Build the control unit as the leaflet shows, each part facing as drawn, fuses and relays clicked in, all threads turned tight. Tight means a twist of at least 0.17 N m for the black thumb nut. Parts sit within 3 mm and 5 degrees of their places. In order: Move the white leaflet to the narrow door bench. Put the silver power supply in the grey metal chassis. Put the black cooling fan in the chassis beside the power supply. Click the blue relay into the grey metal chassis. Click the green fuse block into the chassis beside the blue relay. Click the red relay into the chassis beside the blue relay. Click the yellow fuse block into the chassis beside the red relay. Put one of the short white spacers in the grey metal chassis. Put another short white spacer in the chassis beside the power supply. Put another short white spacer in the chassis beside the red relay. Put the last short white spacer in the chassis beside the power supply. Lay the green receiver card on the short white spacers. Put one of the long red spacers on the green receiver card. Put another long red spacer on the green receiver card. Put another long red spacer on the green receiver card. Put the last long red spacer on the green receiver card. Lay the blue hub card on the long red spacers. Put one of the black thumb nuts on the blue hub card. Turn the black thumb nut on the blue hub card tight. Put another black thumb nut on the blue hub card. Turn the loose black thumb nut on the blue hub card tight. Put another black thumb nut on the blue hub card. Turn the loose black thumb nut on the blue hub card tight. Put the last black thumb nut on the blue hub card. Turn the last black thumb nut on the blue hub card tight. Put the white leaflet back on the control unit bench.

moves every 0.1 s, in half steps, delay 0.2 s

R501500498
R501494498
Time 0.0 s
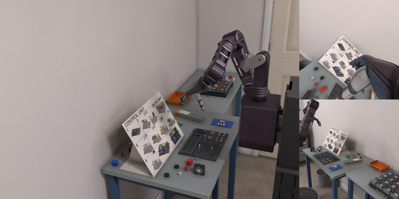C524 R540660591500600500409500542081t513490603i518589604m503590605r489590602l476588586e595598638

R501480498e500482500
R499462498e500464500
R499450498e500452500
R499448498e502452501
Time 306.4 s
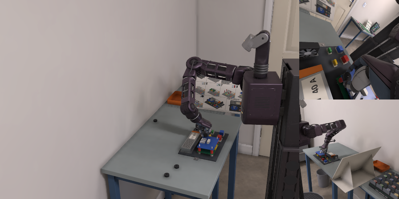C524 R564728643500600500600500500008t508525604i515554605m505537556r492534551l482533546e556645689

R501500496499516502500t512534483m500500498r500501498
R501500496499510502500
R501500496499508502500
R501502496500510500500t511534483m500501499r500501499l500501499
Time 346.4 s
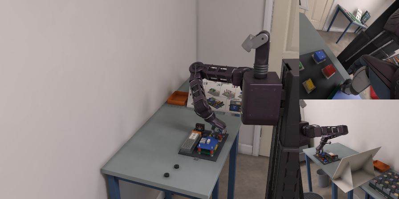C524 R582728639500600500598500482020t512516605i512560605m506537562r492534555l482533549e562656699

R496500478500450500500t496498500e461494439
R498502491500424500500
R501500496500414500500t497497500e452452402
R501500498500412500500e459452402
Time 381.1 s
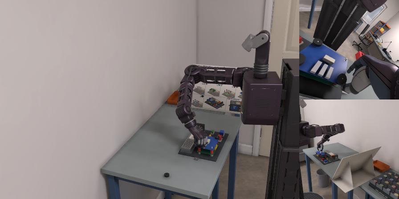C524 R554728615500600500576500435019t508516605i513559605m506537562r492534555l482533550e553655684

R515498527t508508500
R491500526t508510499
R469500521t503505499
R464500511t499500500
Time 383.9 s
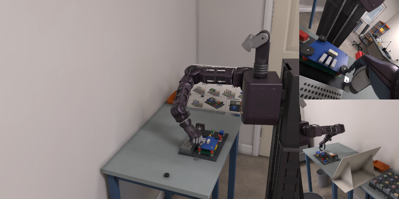C524 R548728617500600500576500435017t513519604i512560605m506537562r492534555l482533550e553655684

R533500501e502488507
R527498514
R532498521
R533498524t506504501
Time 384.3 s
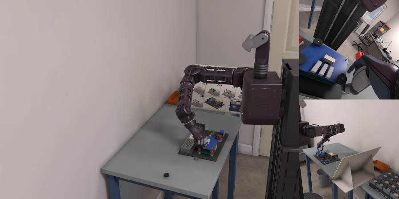C524 R554728616500600500576500435019t509516604i512559605m506537562r492534555l482533550e553654684

R517500529t510507501
R494500529t512511500
R471500523
R464500511t500501500
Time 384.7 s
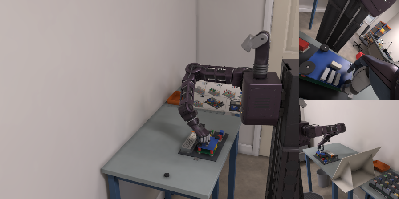C524 R557728621500600500576500435019t512516605i512559605m506537562r492534555l482533550e555653688

R466500495
R474500481t497498500
R470500473e484502469
R465500468i499496500
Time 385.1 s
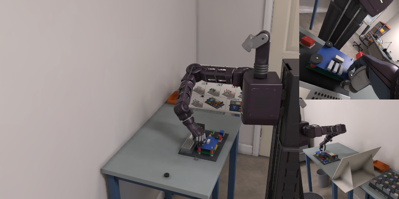C524 R552728623501600500576500435018t514519605i514563605m506537562r492534555l482533550e556655690

R480500466i499492500
R506502471i499490499
R519500482i499496499
Ri499500500
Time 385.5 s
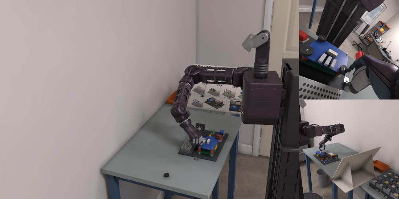C524 R548728617500600500576500435017t512518604i513560606m506537562r492534555l482533550e553655684

Ri500502500
hold
Ri500501500
R507500504
R518500517
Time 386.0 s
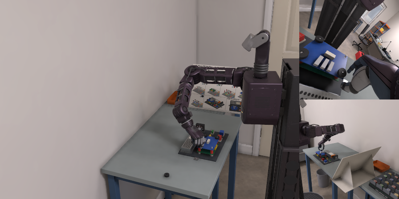C524 R550728616500600500576500435017t512518604i513560605m506537562r492534555l482533550e552655683

R521500520500478500500e501494504
R515500512500438500500
R504500501502406501500
R501500496502394499500e469496415
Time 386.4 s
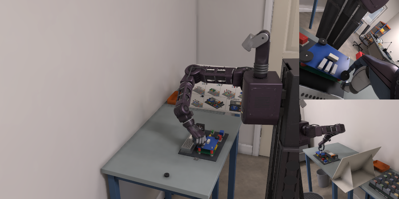C524 R552728619500600500579500438017t512518604i512560605m506537562r492534555l482533550e553655685

R501500496500394500500e471470401
R501500498500392500500e477442388
R501500498502414501500e486450407
R502500499502454501500
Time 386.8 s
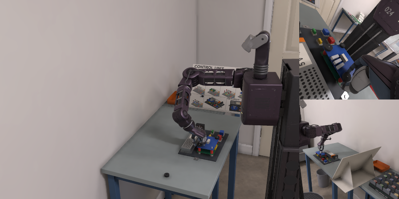C524 R553728619500600500600500500017t512518604i512560605m506537562r492534555l482533550e548653670

R500500500500486500500
hold
hold
Rt500505500i500495500
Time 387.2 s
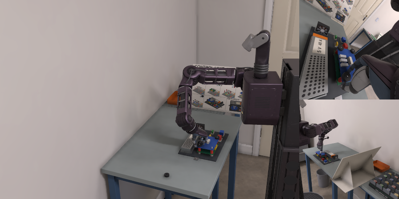C524 R553728619500600500592500539017t512518604i512560605m506537562r492534555l482533550e546647659

hold
R502500499t500505500i500495500
Rt500504500i500495500
Rt500501500i500498500
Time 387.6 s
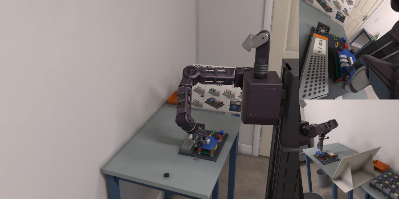C524 R552728619500600500592500539013t512522604i512558605m506537562r492534555l482533550e546647659

Rt501513496i502486496m500500499r500500499l500500499
Rt503526489i505474488m500500497r500500498l500500498
Rt505534483i507467482r500500497
R501500498500504500500t504533484m500500497l501500498
R501500498500524500500t505534483i507467482m500500497r500500498l501501498
R501500498500546500500r500500498e504498530
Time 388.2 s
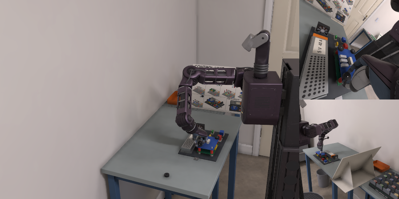C524 R553728619500600500592500539008t513525604i513554605m506537560r492534553l482533548e546647659

R501500498500560500500m500500497r500500498l500500498
R501500498499562502500
R501500496499554502500m500500497r500500498l500500498
R501500496500542500500e509518544
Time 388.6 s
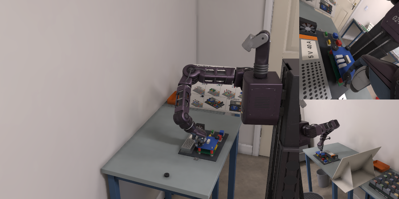C524 R552728619500600500600500509007t508525604i514554605m506537556r492533550l483533546e547647663

R500500494500528500500t512533483r500501498
R500500494500516500500t513534483i505468483m500501499l500501499
R500500494499510502500
R499500496500508500500
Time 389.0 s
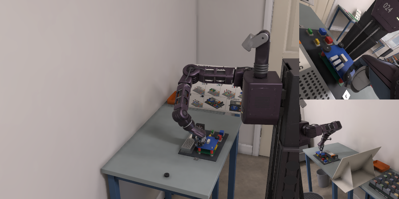C524 R553728620500600501599500483007t507526603i514554605m506537554r492534548l482534544e548650672

R499500496500508500500t513534483i505468483r499501499l500501499
R501500496499510502500e503506511
R501500496499510502500
R499500496499508502500t513534482r500501500e505512518
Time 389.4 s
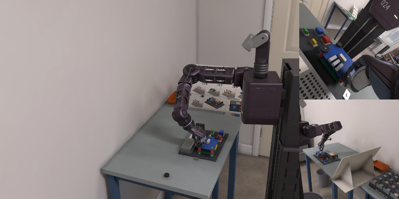C524 R553728619501600501597499477008t508525604i514554605m506538553r492535547l482535543e549650673

R499500496500508500500
R499500496500508500500
R501500498500508500500
R501500498500510500500
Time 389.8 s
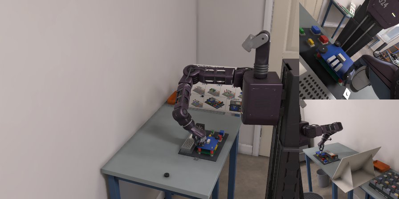C524 R553728619500600500596500472008t511525604i514554605m506538553r492536547l482535543e550652676

R501500498500510500500
R501500498500510500500
R501500498499508502500
R501500498499508502500t512534482i506468483
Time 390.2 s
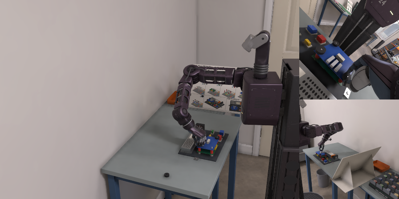C524 R553728619501600500594500466008t511525604i514554605m506538553r492536547l482535543e550652677

R501500498500510500500
R501500498500512500500
R501500498500516500500
R501500498500520500500
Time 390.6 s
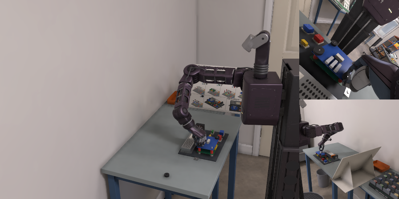C524 R553728619500600500592500461008t513525604i513554605m506538553r492536547l482535543e551652678

R501500498500518500500
R501500498502514501500
R501500498502510501500
R501500498500510500500
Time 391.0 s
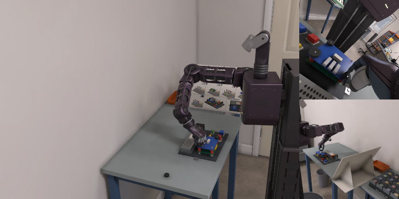C524 R553728619500600500587500451008t514525604i513554605m506538553r492536547l482535543e551652681

R500500500500510500500
R500500500500510500500
R501500498500510500500
R501500498500510500500
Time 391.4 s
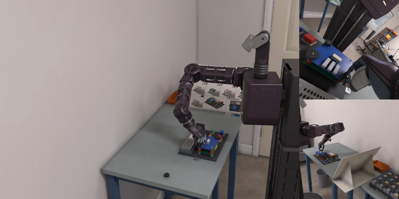C524 R553728619500600500584500446008t514525604i513554605m506538553r492536547l482535543e552652682

R501500498500498500500
hold
hold
hold
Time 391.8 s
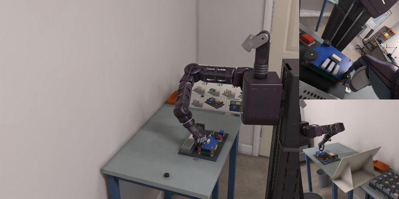C524 R553728619501600500583500445008t514525604i513554605m506538553r492536547l482535543e552652683

hold
Rt505519493i503483494
Rt501500500i500499500
Rt500498500i499502500
Rt500496500i499504500
Rt500494500i499506500m500499502r500500501l500499501
Ri500506500m500500505r500499504l501497503
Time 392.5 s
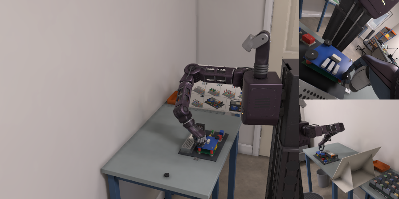C524 R552728619501600500583500445011t514523604i514556605m506538553r492536547l482535543e552652683

Rt499497500i499506500m500500505r500499503l500499503
Rt499500500m500500505r500499505l500499503
Rm499499504r500499504l500501503
Rm499499504r500499504
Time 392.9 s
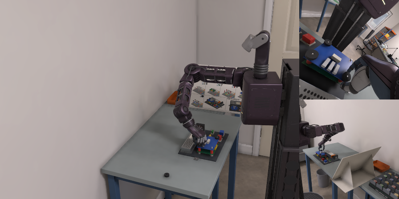C524 R552728619501600500583500445019t513518604i513562605m506537557r492535550l482533545e552652683

Rm500500502r500500502l500500502
hold
Rr500500501
R501496498t500495500i500505500l500500501
R501482498i500506500
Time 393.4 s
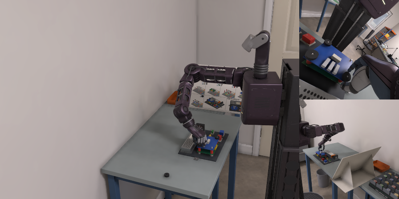C524 R552728619501600500583500445019t513518604i512564605m505537562r492534555l482533549e552652683

R496466493500506500500t500496500i500502500l501499501
R472458472500524500500i500498500
R444460445500546500500e492476477
R423476425500562500500e484484458
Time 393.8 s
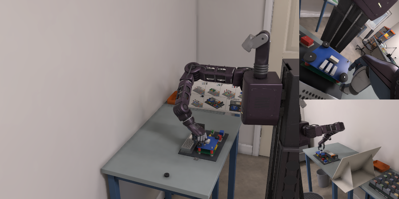C524 R552724618501600500582500442026t513514604i512568605m505537562r492534556l482533550e552651683

R415492417501574502500i500499500e484496454
R415504417501578502500e486518461
R416508419499582502500e485522456
R420510420498580501500e485500442
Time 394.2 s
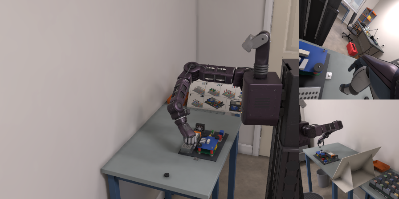C524 R537720604500600501550501413025t513514604i512566605m505537562r492534556l482532550e550648677

R420514420499580502500e485484425
R418516420499578502500e486486413
R422520423499570504500e491496411
R433526434499558504500e494516417
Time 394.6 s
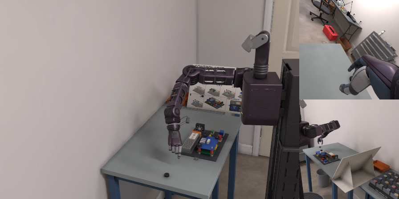C524 R521722589501600501498501400025t513514604i512565605m505537562r492534556l482532550e547649665

R448530448499544504500e496528431
R469532469499530502500e500526454
R486528484499518502500e499520473
R495518495e499508487
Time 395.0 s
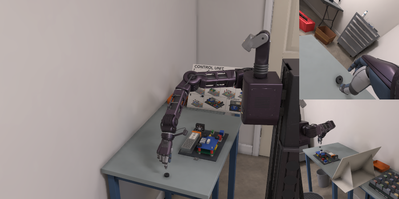C524 R508727577500600500462500407025t513514604i512565605m505537562r492534556l482532550e546651650

Re500502494
hold
hold
hold
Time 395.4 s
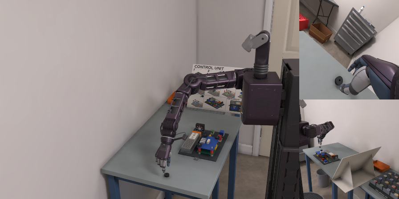C524 R507730575500600500457500410025t513513604i512565605m505537562r492534556l482532550e546654646

R502510501
R504522501e500520500
R504536501e501536502
R502544501e503548503
R502540501e503548503
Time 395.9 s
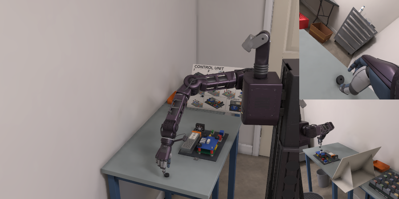C524 R507733576500600500457500410025t513513604i512565605m505537562r492534556l482532550e546655646

R502528499e504532501
Re502516501
R502504499
hold
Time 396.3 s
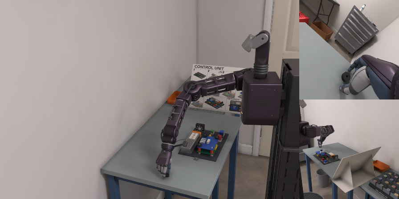C524 R507740576500600500457500410025t513513604i512565605m505537562r492534556l482532550e547664647

hold
Rt500505500i500495500
hold
Ri501495500
Rt500504500i501495500
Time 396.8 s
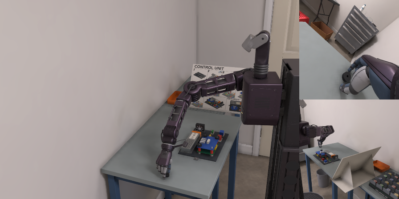C524 R507740576500600500457500410022t513515604i512564605m505537562r492534556l482532550e547665647

Rt500504500i500495500
Rt500504500i500495500
Rt500504500i500494500
Rt500504500i500494500
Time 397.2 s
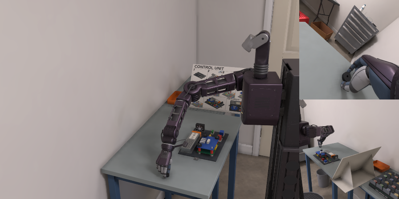C524 R507740576500600500457500410015t513520605i513559606m506537562r492534556l482532550e547664647

Rt500504500i501494500
Rt500502500i501496499
Rt500506498i501491497m500500499r500500499l500501499
Rt501511497i502488496m500500497r500500497l500500498
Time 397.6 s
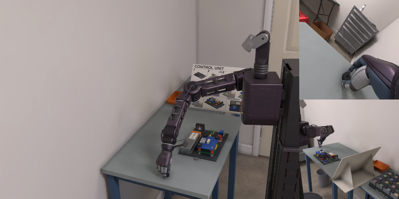C524 R507740576500600500457500410011t513523605i513556606m506537562r492534556l482532550e547664647

R502498501t501512496i502488496
R504482501502496501500t501513496m500500497l501500498e499500512
R509462505500490500500i501488497m500500497r500500498l501500498e498494529
R536444518500468500500r500500498e499496558
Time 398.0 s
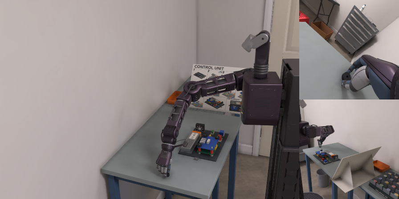C524 R507740576500600500458500409010t513523604i514554605m506537559r492534553l482533548e547664647

R567436537500446500500t501512497m500500497r500500498l500500498e503494586
R588442551500428500500e507500589
R595454555500420500500i502487496m500500498r500500498l500500498e510506575
R595464553501416498500m500500498r500500498e512508561
